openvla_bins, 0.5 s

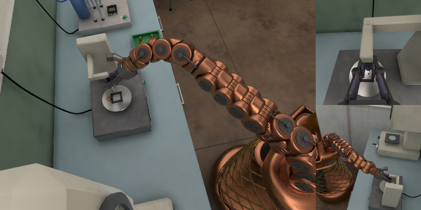R -206 -92 885, -75 47 46, -24 -85 48, 14. Camera 1806, -7 -43 -90

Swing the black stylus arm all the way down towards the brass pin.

150 115 114 128 129 129 200
